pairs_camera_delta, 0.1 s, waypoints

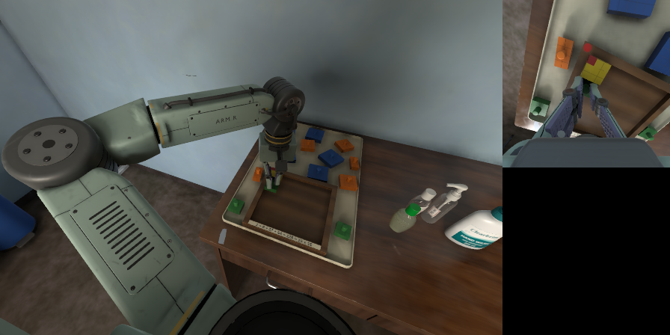R 62 33 608, 0 69 72, 100 -3 3, 11. Base. Camera 516, 0 -69 -73

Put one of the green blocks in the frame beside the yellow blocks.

position x=+0 y=+0 z=+0 rotation rx=+0.4 ry=+0.0 rz=+0.0 grip=+6 | base forward=+0 left=+0 turn_left=+0.0
